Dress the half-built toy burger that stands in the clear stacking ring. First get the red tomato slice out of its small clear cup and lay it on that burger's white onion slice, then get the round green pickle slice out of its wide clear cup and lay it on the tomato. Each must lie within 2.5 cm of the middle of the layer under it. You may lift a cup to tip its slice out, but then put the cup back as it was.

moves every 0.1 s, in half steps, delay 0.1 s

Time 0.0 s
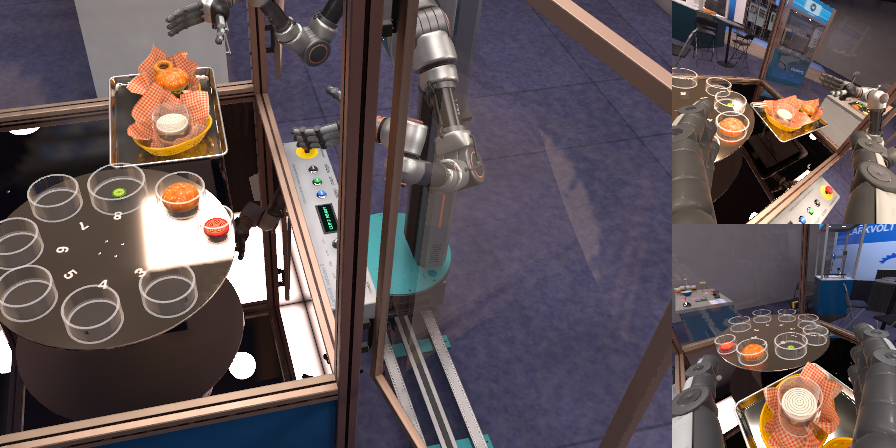C544 R408783726463510408407494537126t500425645i523574647m500574647r477574647e485839801 L493767613415514551546472584126t500576645i523426647m500426647r477426647e583818626

hold
B500503503
B500510509
B500520518
B500530528
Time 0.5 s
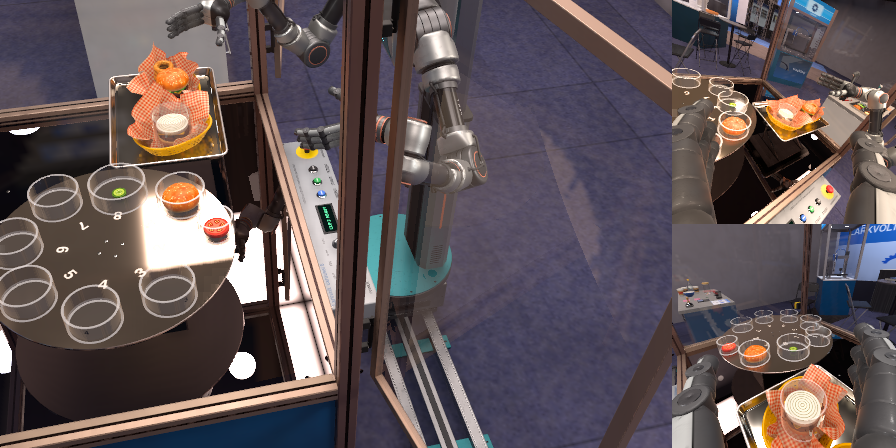C544 R409783722464509407407494535126t500425645i523574647m500574647r477574647e485839799 L496767610414514549544473585126t500576645i523426647m500426647r477426647e585818624

B501540536
B502549543
B504555549
B507560554
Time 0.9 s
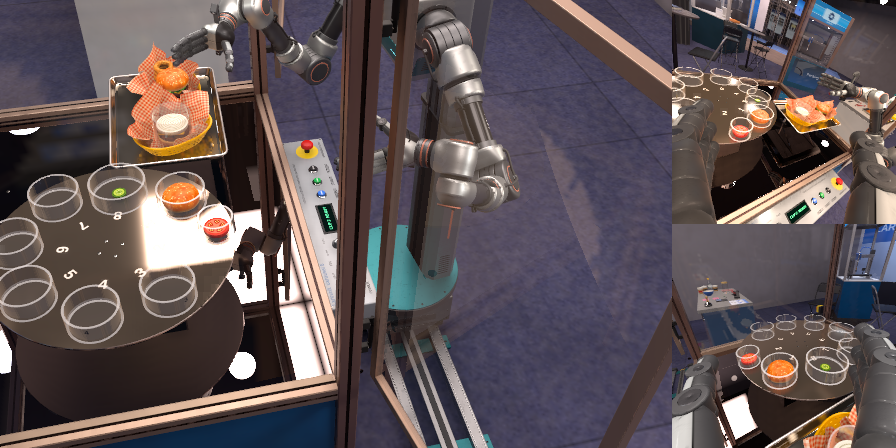C544 R419783685475510404403494524126t500425645i523574647m500574647r477574647e486839774 L519767584409514539534472590126t500576645i523426647m500426647r477426647e604818611

B510563557
B513565559
B515565560
B518563559
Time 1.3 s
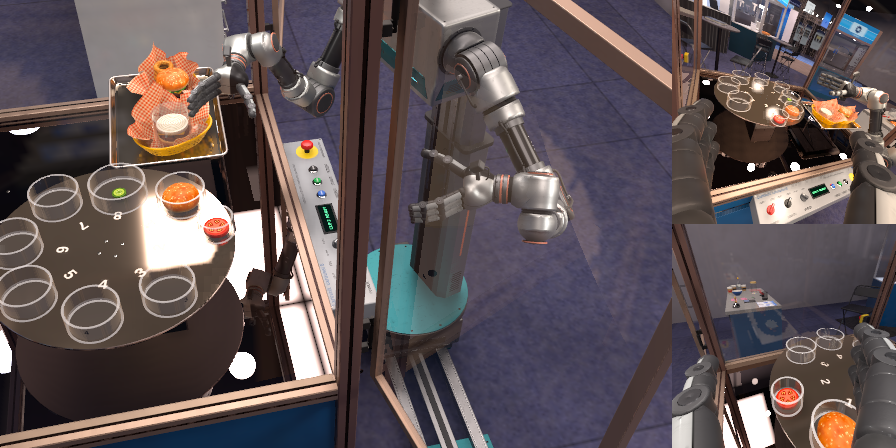C544 R438783632493510401400494507126t500425645i523574647m500574647r477574647e489839733 L554767550404514522518472594126t500576645i523426647m500426647r477426647e633818592

B520559556
B521554551
B521547546
B519539540
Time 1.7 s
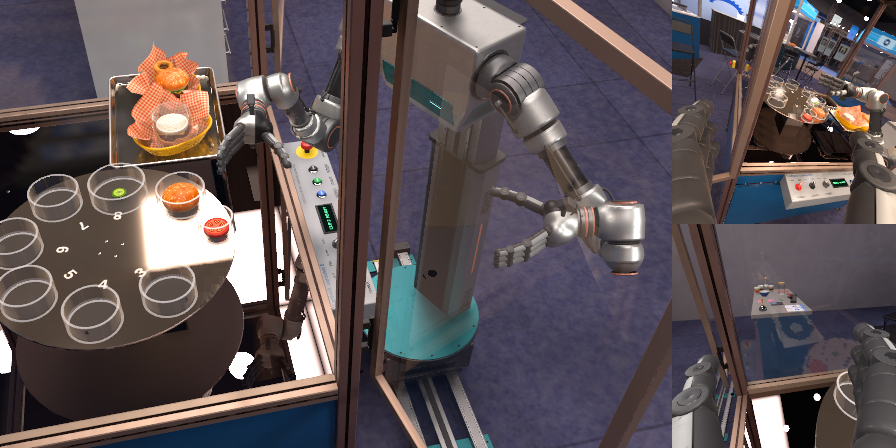C544 R461783584509510401401494490126t500425645i523574647m500574647r477574647e494839691 L589767522401514506502472596126t500576645i523426647m500426647r477426647e660818577

B516530532
B512521523
B507513514
hold
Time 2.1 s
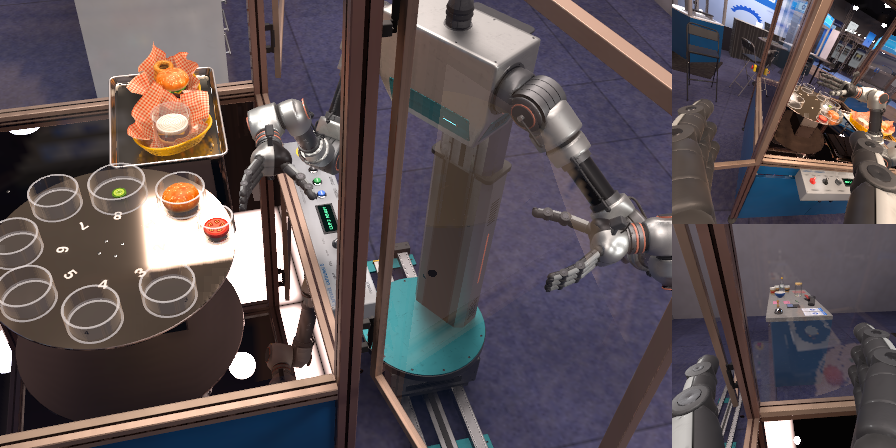C544 R474784560518510402402494482126t500425645i523574647m500574647r477574647e499839667 L607768510401514497494472596126t500576645i523426647m500426647r477426647e675818570

hold
hold
hold
hold
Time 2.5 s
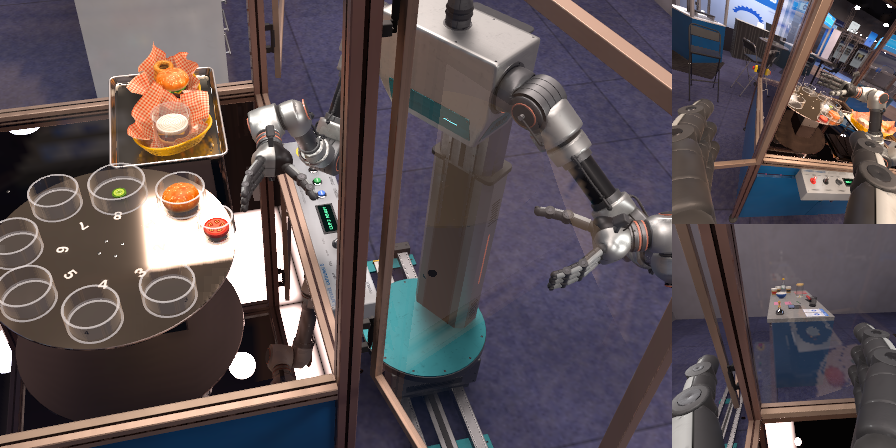C544 R474783561518509402402494481126t500425645i523574647m500574647r477574647e499839665 L607767511401514497493473596126t500576645i523426647m500426647r477426647e676818570

hold
hold
R497504504504500500500e489500506
R495510507509502500500e472498515
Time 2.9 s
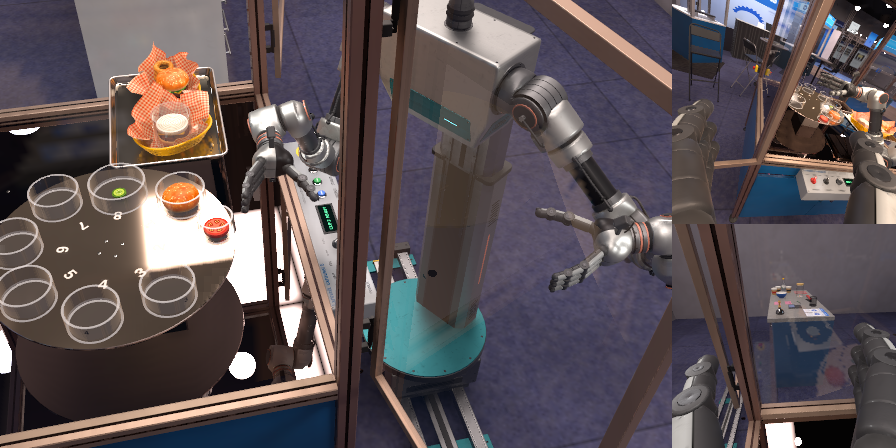C544 R474783560518510402402494481126t500425645i523574647m500574647r477574647e499839665 L608767510401514497493472596126t500576645i523426647m500426647r477426647e676818570

R495516507513504500500e455496527
R492524511520508498500e440494537
R486532517524510498500e426488547
R478544523527514499500e415482557
